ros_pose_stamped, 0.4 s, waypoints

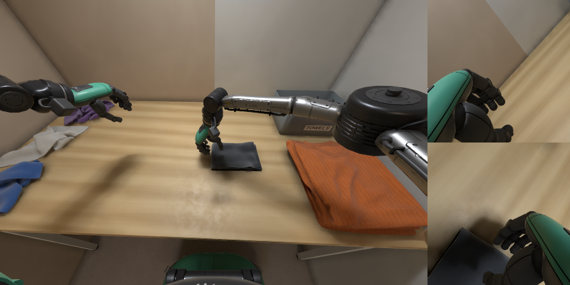R 506 -1 58, 4 -45 -89, 3 89 -45, 42, tips 15 18 125, 21 75 126, 4 76 125, -13 76 121, -27 78 109. L 521 294 225, 32 -14 -94, -85 39 -35, 31, tips 15 -24 124, 21 -69 125, 4 -69 125, -13 -70 122, -28 -72 109. Base. Head 0 40. Camera 138 0 497, 68 0 -73, 0 -100 0
right_pose: {position: {x: 0.5055, y: -0.0009, z: 0.0575}, orientation: {x: 0.011, y: 0.972, z: -0.232, w: 0.024}}
right_gripper: {position: 0.0421}
right_thumb: {thumb_x: 0.0146, thumb_y: 0.0182, thumb_z: 0.1245}
right_index: {index_x: 0.0207, index_y: 0.0750, index_z: 0.1257}
right_middle: {middle_x: 0.0039, middle_y: 0.0755, middle_z: 0.1253}
right_ring: {ring_x: -0.0126, ring_y: 0.0758, ring_z: 0.1214}
right_little: {little_x: -0.0275, little_y: 0.0778, little_z: 0.1089}
left_pose: {position: {x: 0.5213, y: 0.2944, z: 0.2249}, orientation: {x: -0.530, y: 0.829, z: -0.146, w: 0.101}}
left_gripper: {position: 0.0306}
left_thumb: {thumb_x: 0.0153, thumb_y: -0.0237, thumb_z: 0.1241}
left_index: {index_x: 0.0206, index_y: -0.0691, index_z: 0.1249}
left_middle: {middle_x: 0.0040, middle_y: -0.0695, middle_z: 0.1250}
left_ring: {ring_x: -0.0128, ring_y: -0.0697, ring_z: 0.1219}
left_little: {little_x: -0.0279, little_y: -0.0722, little_z: 0.1090}
base: {forward: 0.0000, left: 0.0000, turn_left: 0.000}
head: {pan: 0.000, tilt: 0.699}

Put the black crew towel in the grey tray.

right_pose: {position: {x: 0.5053, y: 0.0001, z: 0.0254}, orientation: {x: 0.011, y: 0.972, z: -0.232, w: 0.024}}
right_gripper: {position: 0.0419}
right_thumb: {thumb_x: 0.0148, thumb_y: 0.0180, thumb_z: 0.1245}
right_little: {little_x: -0.0275, little_y: 0.0780, little_z: 0.1089}
left_pose: {position: {x: 0.5214, y: 0.2944, z: 0.2251}, orientation: {x: -0.530, y: 0.829, z: -0.146, w: 0.101}}
left_gripper: {position: 0.0307}
left_thumb: {thumb_x: 0.0153, thumb_y: -0.0238, thumb_z: 0.1241}
left_index: {index_x: 0.0206, index_y: -0.0692, index_z: 0.1248}
left_middle: {middle_x: 0.0040, middle_y: -0.0694, middle_z: 0.1251}
left_ring: {ring_x: -0.0128, ring_y: -0.0696, ring_z: 0.1220}
base: {forward: 0.0002, left: 0.0000, turn_left: 0.000}
head: {pan: 0.000, tilt: 0.698}
